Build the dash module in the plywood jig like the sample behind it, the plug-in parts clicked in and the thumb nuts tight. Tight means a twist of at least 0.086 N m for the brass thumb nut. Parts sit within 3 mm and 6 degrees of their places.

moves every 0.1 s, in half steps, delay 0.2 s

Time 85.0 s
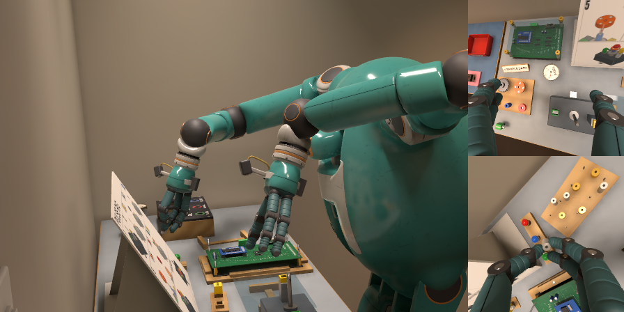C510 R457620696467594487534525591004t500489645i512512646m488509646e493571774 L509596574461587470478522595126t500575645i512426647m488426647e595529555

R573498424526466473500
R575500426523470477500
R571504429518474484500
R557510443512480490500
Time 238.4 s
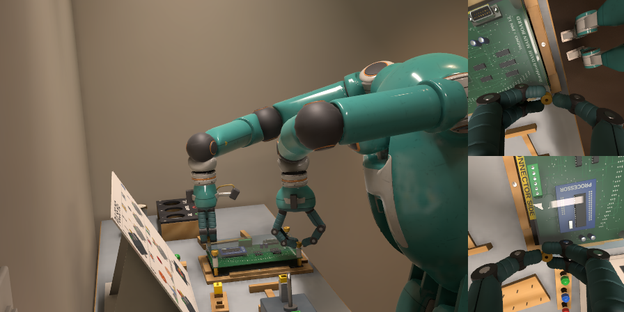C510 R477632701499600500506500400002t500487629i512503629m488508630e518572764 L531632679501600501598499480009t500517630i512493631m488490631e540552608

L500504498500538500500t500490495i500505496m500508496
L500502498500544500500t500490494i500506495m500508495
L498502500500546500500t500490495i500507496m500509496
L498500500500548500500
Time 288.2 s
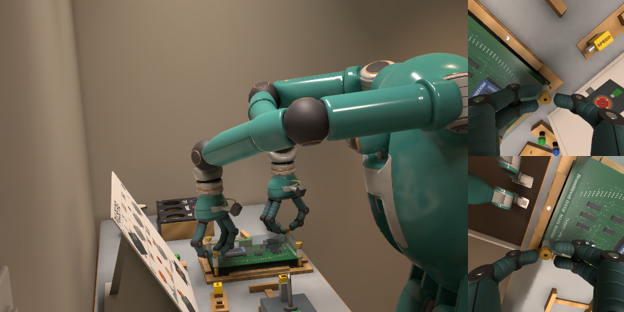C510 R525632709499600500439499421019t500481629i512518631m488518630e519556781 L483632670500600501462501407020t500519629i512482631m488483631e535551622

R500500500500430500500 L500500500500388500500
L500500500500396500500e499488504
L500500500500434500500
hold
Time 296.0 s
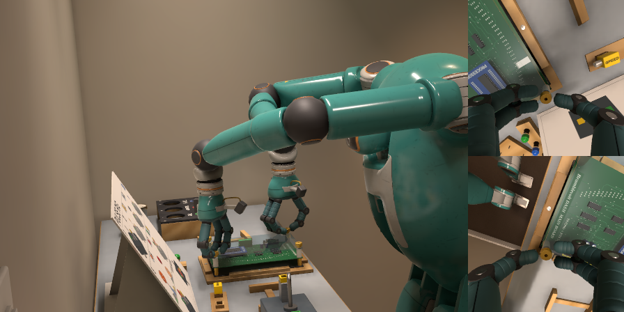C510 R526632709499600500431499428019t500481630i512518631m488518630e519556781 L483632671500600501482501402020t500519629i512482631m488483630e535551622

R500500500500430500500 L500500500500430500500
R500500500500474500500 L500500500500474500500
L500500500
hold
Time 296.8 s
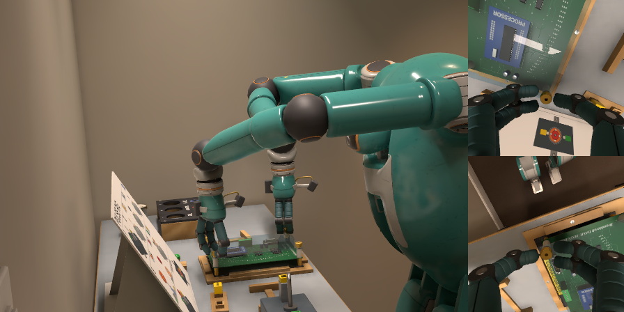C510 R525632709499600500486500401013t500484630i512515631m488515630e519554781 L483632671500600501543501410013t500516630i512485631m488486630e535550622

R500502500500506500500i500495500m500495500 L500502500500506500500i500505500m500505500
R500500500500506500500i500495500m500495500 L500500500500506500500i500505500m500505500
R500500500500510500500i500495500m500495500 L500500500500508500500i500505500m500502500
R500500500500526500500i500499500m500498500 L500500500500524500500i500505500m500499500
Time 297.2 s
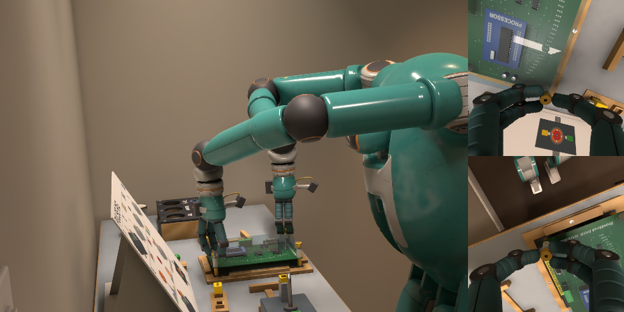C510 R526632709499600500482500402010t500483630i512510631m488510630e519555781 L483632671500600501540501408010t500517630i512490631m488490631e535550622

R500502500500546500500t500505498i500498498m500498498 L500502500500548500500t500497499i500502499m500502499
R500502500500576500500t500509495i500495496m500495496 L500502500500576500500t500492496i500504496m500505497
R500502500500602500500t500512493i500492495m500493495 L500502498500598500500t500489494i500507495m500508496
R500502500502612500500t500510494i500493496 L500502500500610500500t500491495i500506496
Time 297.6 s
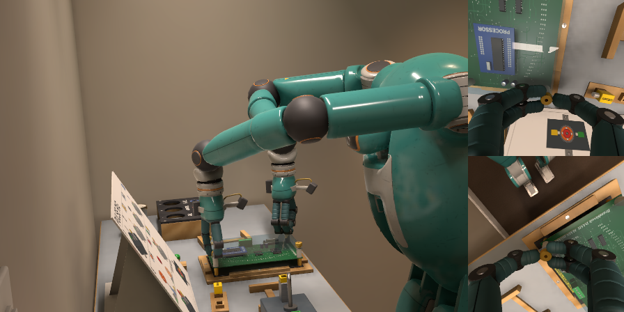C510 R526632709499600500442499419006t500486629i512508629m488509630e519556781 L483633671500600501497501400006t500515629i512493630m488492630e535551622

R498500500502614500500t500510495i500493497m500492496 L500502500500612500500t500491495m500507496
R498500500500616502500m500492497 L500500502500614500500i500506496m500507496
R498500500500616502500e501512504 L502500500500614500500t500490495i500508496m500508496
R500500500500614500500 L502500500500612500500
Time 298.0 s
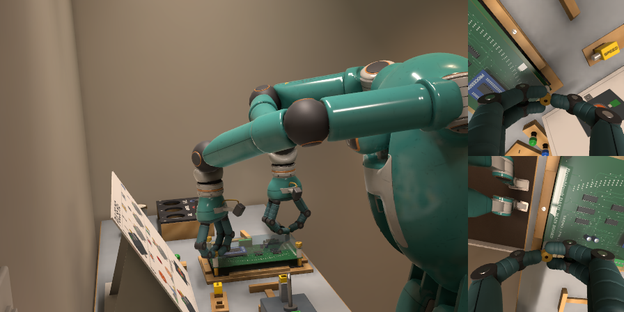C510 R526632709498600500401498490003t500487628i512507629m488507629e520561782 L483633671500600501424501435004t500514628i512493629m488493629e536552622

R500500500500614500500 L500500500500612500500
R500500500500614500500 L500500502500614500500
R500500500500616500500 L502500502500614500500
R500500500500616500500 L502500500500612500500
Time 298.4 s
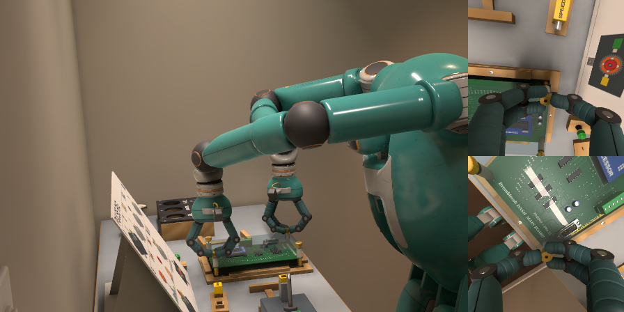C510 R526632709498600500419499559003t500487629i512507629m488507630e521564782 L483633671500600501400500501003t500513629i512494630m488493630e536554621

R500500500500614500500 L502500500500612500500
R500500500500614500500 L502500500500612500500
R500500500500616500500 L500500500500614500500
R500500500500616500500 L500500500500614500500
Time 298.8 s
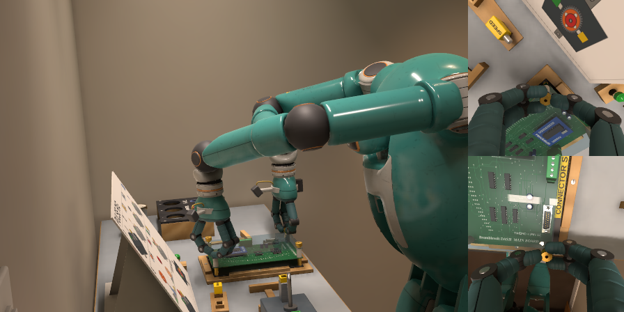C510 R525632709498600500491500600003t500487629i512507630m488508630e522569783 L483633671500600501433499574003t500513629i512494630m488493629e536554621

R502500500500614500500 L500500500500612502500
R502500500500614500500 L500500500500612500500
R502500500500614500500 L500500500500612500500t500491495i500506497m500507497
R502500500500614500500e506520499 L500500500502614500500t500490494i500507496m500508496
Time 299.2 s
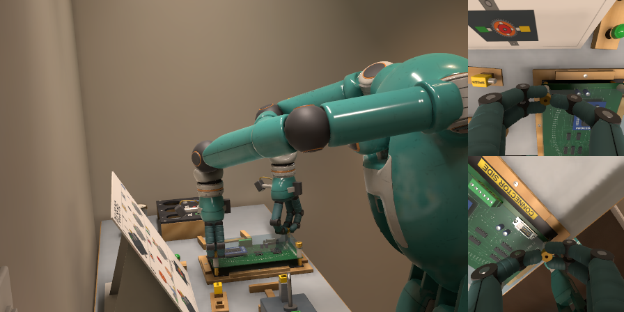C510 R525632709499600500576501565003t500487629i512507630m488507630e524575783 L483633671500600501520499598003t500513629i512494630m488493630e536555621

R502500500500616500500 L500500500502614500500t500493496i500505498m500505497
R502500500500616500500 L500500500500612500500
R502500500500614500500 L500500500500612500500
R500500500502614500500 L500500500500614500500m500505498
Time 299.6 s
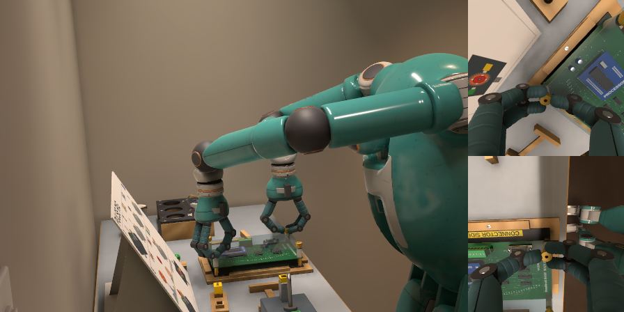C510 R525632709499600500599501486003t500487629i512507630m488508630e525580783 L483633671500600501586499551004t500514629i512493631m488493630e536556621

R500500500502614500500 L500500500500614500500
R500500500500616500500 L500500500500612500500
R500500500500608500500 L500502500500606500500
R498500500500568500500m500491495 L500502500500568500500i500509495
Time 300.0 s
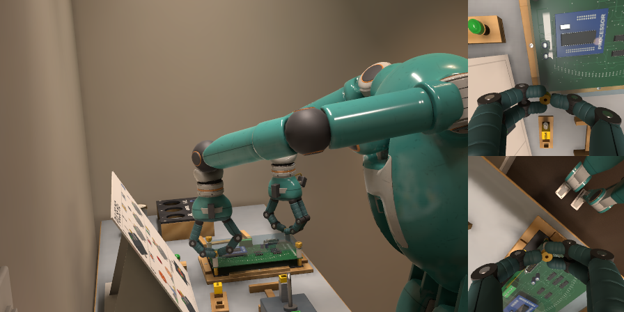C510 R526632709499600500564501423003t500487629i512506629m488509630e528586783 L483633671500600501598500481004t500513629i512491631m488495629e536556620

R498500500500526500500 L502502502t500492495i500511494
Lt500491495i500512494
Lt500490495i500512494
Rt500507496i500495497m500494497 L502500502t500493496i500509496
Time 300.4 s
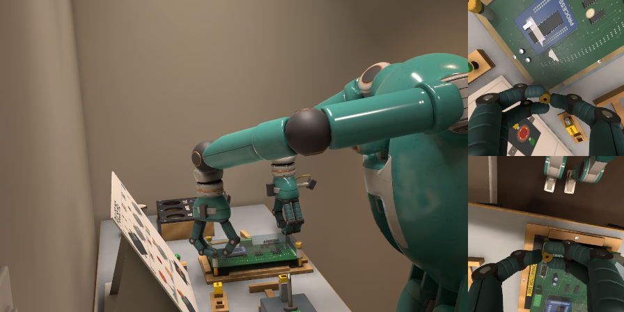C510 R526632709499600500537500407003t500487628i512506629m488508630e530589782 L483633670500600501588501453002t500513628i512491631m488497629e536556620

R498498500500496500500t500502499i500498499m500498499 L502498502t500498499i500503499
R498494500500494500500t500499500i500501500m500501500 L500496502500494500500t500502500i500499500m500499500
R498494500500484500500t500498500i500502500m500502500 L500496502500484500500t500503500i500498500m500498500
R498496498500466500500t500497500i500503500m500503500 L502496502500468500500t500504500i500498500m500496500
R500498498500432500500t500496499i500504499m500504499 L501496504500432500500t500504500i500497500m500495500
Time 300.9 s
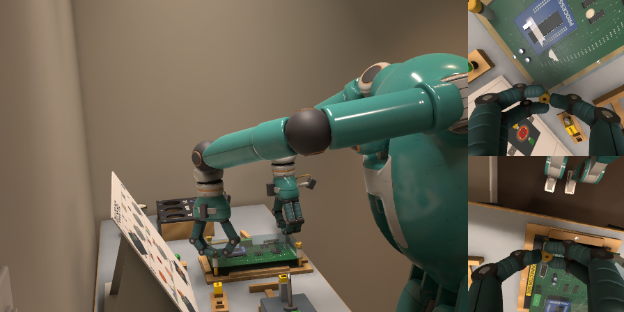C510 R526632709499600500542500409007t500485629i512508630m488510631e529588782 L483632670500600501591501458005t500514629i512488632m488496629e536556620

R500498500500400500500t500494500i500510499m500507499 L500498502500400500500t500505500i500494499m500486500e499490506
R500498500500386500500i500511500m500506500 L500500502500384500500t500502501i500494499m500485501
R500500502500382500500t500499501i500507501 L500500502500382500500i500496499m500486501
R502502500500382500500i500502501 L500502500500382498500m500496501
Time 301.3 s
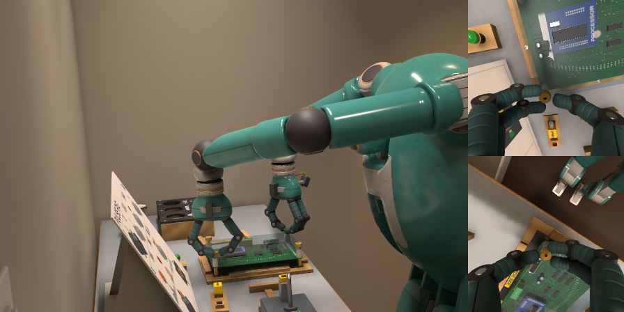C510 R525631709499600500583501444016t500481629i512513629m488515630e527583783 L483632671500600501600500510016t500519629i512484631m488488629e536555621

R500500500500390500500t500502500 L500500498500388500500i500501500m500501501
R500500500500430500500 L500498500500430500500i500501500
L500498500500474500500
R500500500500496500500
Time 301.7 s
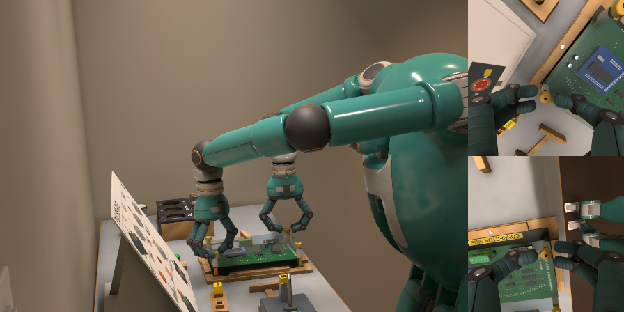C510 R526632709498600500597501524020t500481629i512518630m488518630e525578783 L483632671500600501559499581020t500519630i512482631m488481631e536555621

hold
Rt500504500i500496500m500496500 Lt500496500i500504500m500504500
R500500500500502500500i500495500m500495500 L498502500500502500500i500505500m500505500
R498500498498504500500t500504500 L498504502498504500500t500496500i500505500m500505500
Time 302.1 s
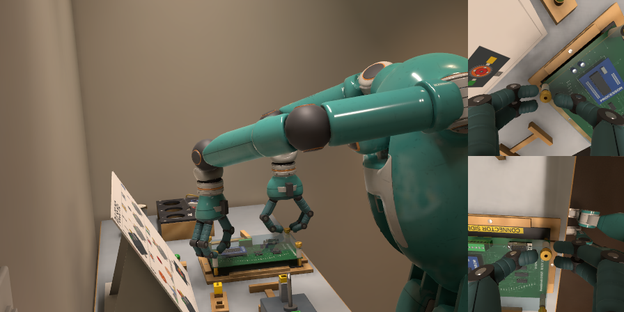C510 R526632709498600500597501526018t500482629i512517630m488517630e525578783 L483632671500600501557499582019t500518630i512483631m488483631e536555621

R498502498498506500500t500499500i500495500m500495500 L498504502498506500500t500501500i500505500m500505500
R500502500500506500500i500495500m500495500 L498500500500506500500i500505500m500505500
R502500500500506500500i500495500m500495500 L500500498500506500500i500505500m500505500
R500500500500504500500i500495500m500495500 L500500498500506500500i500505500m500505500
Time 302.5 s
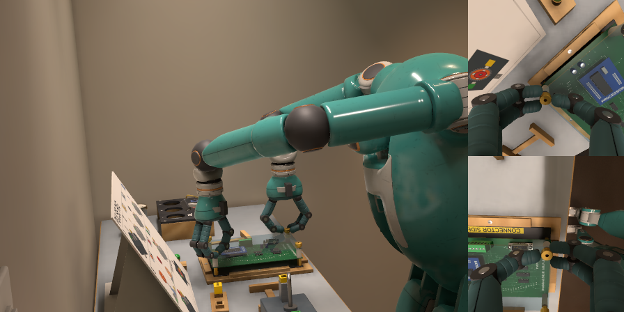C510 R525632708499600500598501522010t500483629i512511631m488511631e525578783 L483632671500600501561499579011t500517630i512490631m488489631e536555622

R500500500500506500500i500501500m500495500 L500500500500504500500i500502500m500506500
R498500500500508500500t500503499i500498499m500498499 L500500500500506500500t500497499i500501499m500502499
R498500500500516500500t500509496i500494496m500495496 L502502502500516500500t500492496i500504497m500504496
R498502500500526500500t500513493i500490494m500491494 L502502502500526500500t500489494i500507495m500506495
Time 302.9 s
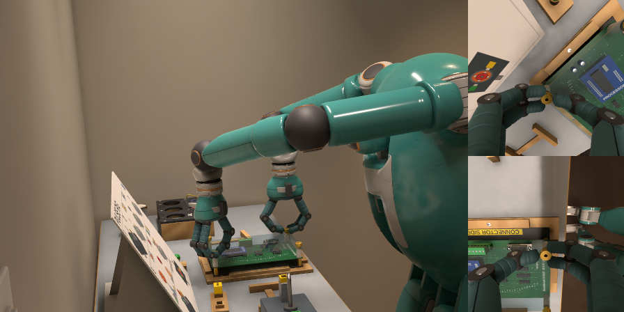C510 R526632708499600500599501517008t500484629i512509631m488508631e525578783 L483632671500600501565500576008t500517630i512492631m488492631e536555621

R500502500500538500500t500513492i500489493m500490493 L500502500500538500500m500507495
R500502500500548500500t500510495i500490495m500490495 L500502500500550500500t500491495i500509495m500507496
R500502500500554500500t500510495 L500502500500554500500t500491496i500509496
R500500500500554500500 L500500500500554500500m500506497
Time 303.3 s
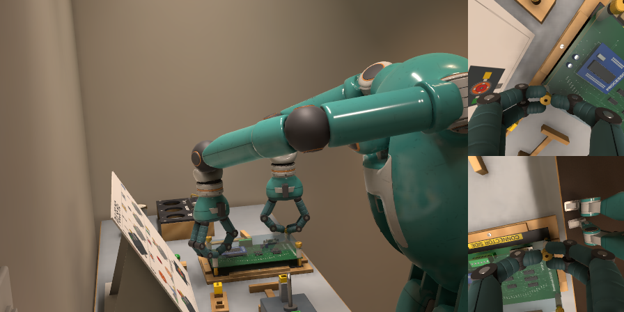C510 R525632709499600500599501487003t500487628i512506629m488507629e526581783 L483633671500600501585500553004t500514628i512493629m488494629e536555621

R500500500500554498500t500512494i500491496m500490495 L500500500500554500500
R500502500500554498500t500512493m500489494 L498502500500554500500t500490495i500510495m500507497
R500502500500554500500e502508498 L500502500500554500500t500489494i500511494
R500502500502554500500i500491495 L500500500500554500500t500490494i500510495
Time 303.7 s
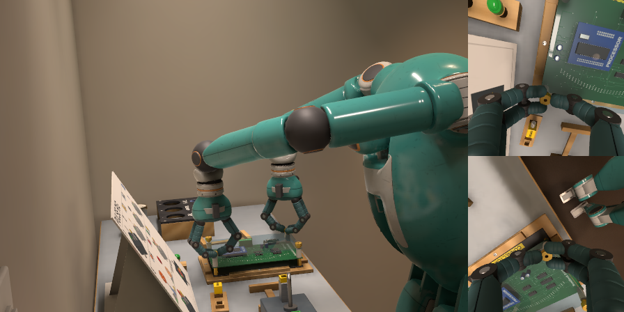C510 R525632709499600499588500453002t500487628i512506630m488507630e527584783 L483633671500600501598500521003t500513629i512493630m488494629e536556621

R500500500502556500500 L500500500500556498500t500489494i500511494
R500500498500556500500 L500502500500556498500t500488493i500513493m500506497
R498500498500554500500 L500502502500554500500t500487492i500512493m500506495
R498500500500550500500 L500500502500550500500t500486492i500513493m500507496
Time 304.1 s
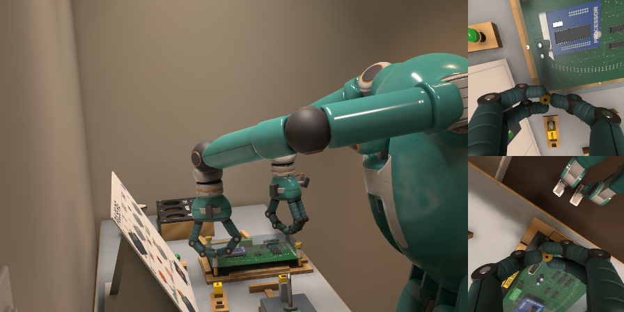C510 R526632709499600500563500422001t500487628i512503629m488508630e528586782 L483633671500600501598500481001t500513629i512492630m488498628e536556621

R498500500500532500500 L500500502500532500500
L500500502500514500500
R498500498500502500500
hold
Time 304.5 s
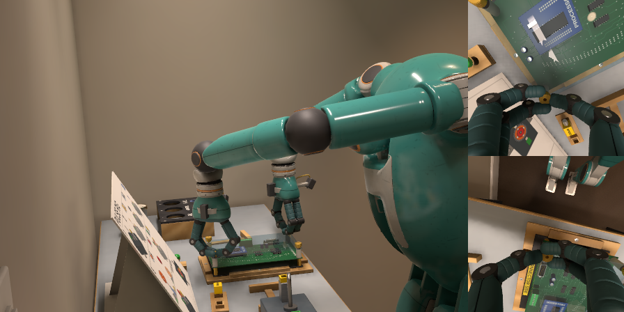C510 R526632709499600500543500410000t500488628i512501628m488509630e529588782 L483633670500600501590501457000t500512629i512491631m488500628e536556621

Rt500509495i500497498m500491495 Li500515492m500504497
R498498498500498500500t500503498i500499499m500496498
R498494498500494500500t500499500i500501500m500501500
R496494497500484500500t500498500i500502500m500501500
R496496499500468500500t500497500i500503500m500502500
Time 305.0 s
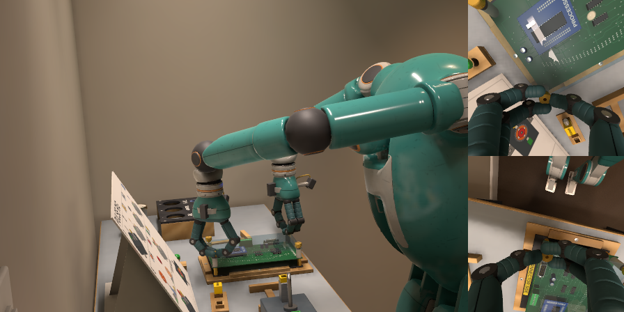C510 R526632709499600499545500411004t500486629i512502629m488510631e529588782 L483633670500600501590501457000t500512629i512491631m488500628e536556620

R496498499500440500500t500496499i500505499m500503499
R496498497500414500500t500493500i500515500m500507499
R496498497500400500500t500496500i500517500m500508499
R498498498500398500500t500500501i500516501m500505500
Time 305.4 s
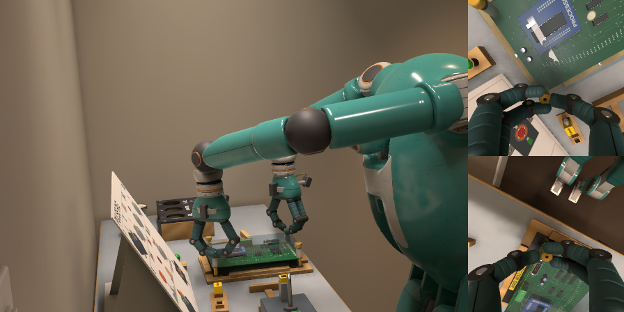C510 R526632709499600500581501442015t500480628i512510629m488515630e528585783 L483633670500600501590501457000t500512629i512491631m488500628e536556620

R500500500500398500500i500507501m500502500
R500500502500406500500i500500501m500499500
R500500502500440500500i500497501
Ri500497501
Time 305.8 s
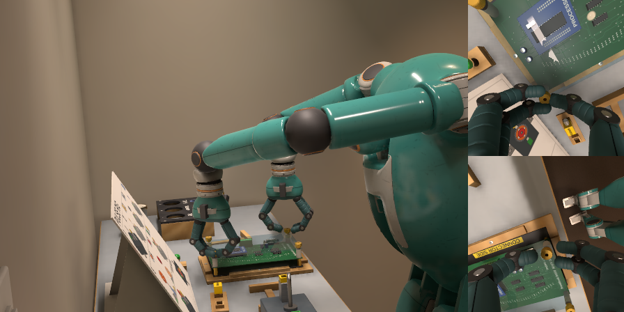C510 R525632708499600500600501502021t500481629i512521630m488518630e525579783 L483633670500600501590501457000t500512629i512491631m488500628e536556621

hold
hold
R500500500i500499500 Lm500503498
R502502498498500502500
hold
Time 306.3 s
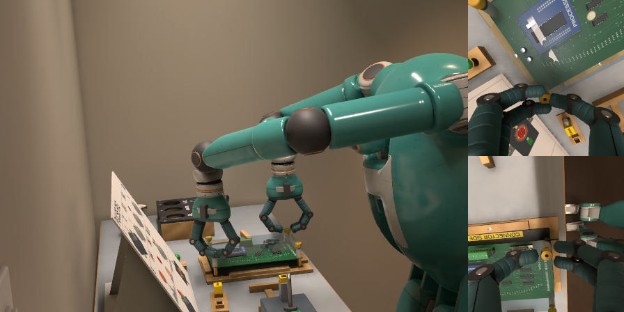C510 R525632708499600500599501511019t500482629i512518631m488517630e525579783 L483633670500600501590501457000t500512629i512491631m488500628e536556621

R502502500500500500500
R500500502
hold
hold
hold
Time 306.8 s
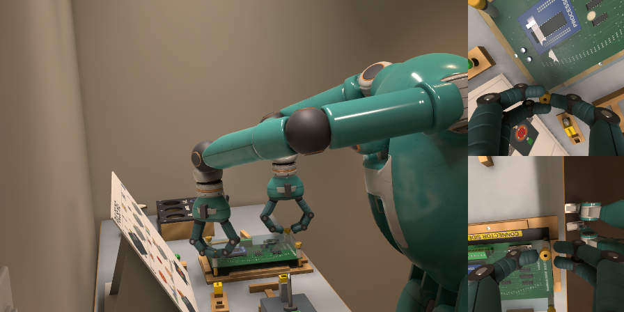C510 R526632708498600500599502512019t500482629i512517631m488517630e525579783 L483633670500600501590501457000t500512629i512491631m488500628e536556620

R500500500500502500500t500504500i500495500m500496500
R500500500500504500500
R500500500500506500500t500504500i500495500m500496500
R500500500500506500500t500499500i500495500m500496500
R500500500500506500500t500498500i500495500m500496501
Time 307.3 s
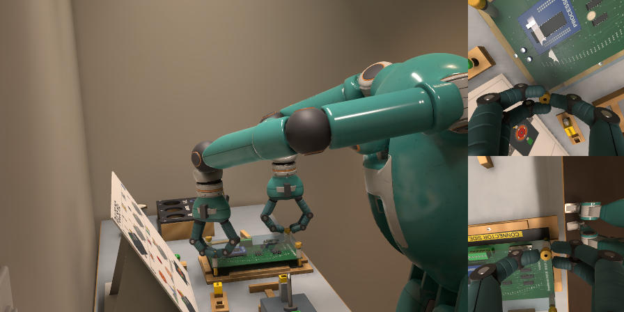C510 R526632708498600500600502508012t500485630i512513631m488514630e525579783 L483633670500600501590501457000t500512629i512491631m488500628e536556620

R500500500500504500500i500495500m500496501
R500500500500504500500i500495500m500495500
R500500500500508500500i500500499m500495500
R500502500500516500500m500494500
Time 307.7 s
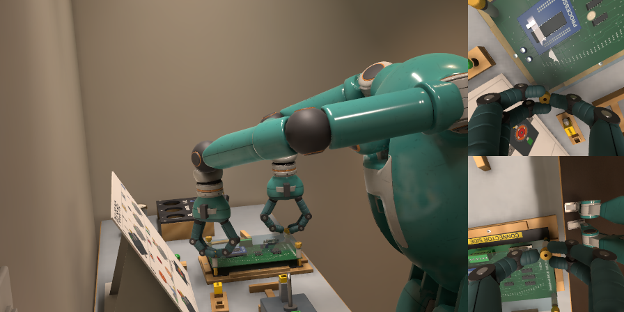C510 R526632708498600500600502505009t500483630i512508631m488509631e525579783 L483633670500600501590501457000t500512629i512491631m488500628e536556621

R498502500500526500500t500504498i500497498m500498498
R498502502500538500500t500509496i500493497m500495496
R498502502500550500500t500511494i500491496m500494495
R500502500500554500500
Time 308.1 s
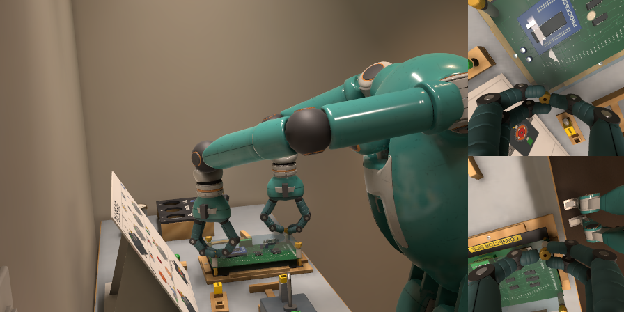C510 R526632708498600500598502482005t500485629i512507630m488507630e526581783 L483633670500600501590501457000t500512629i512491631m488500628e536556621

R500502500500554500500t500509496i500492497m500492496
R500500500500554500500t500509496
R500500500500554500500i500493497
R500502500498554500500
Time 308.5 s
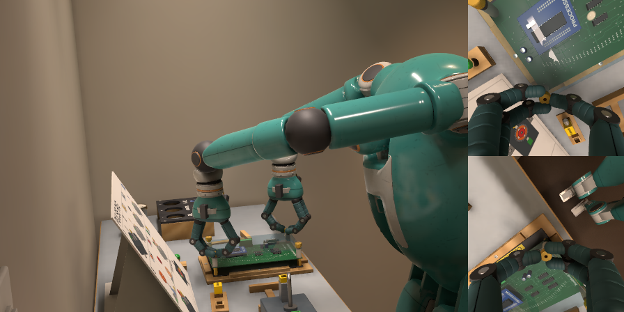C510 R526632708498600500583501445003t500486629i512505630m488507630e527584782 L483633670500600501590501457000t500512629i512491631m488500628e536556620

R500502500498554500500t500510494i500494496m500491495
R500500500500554500500t500512493i500494496m500489494
R498500500500552500500t500513492i500494496m500488492e503508496
R498500498500532500500i500495497m500487492
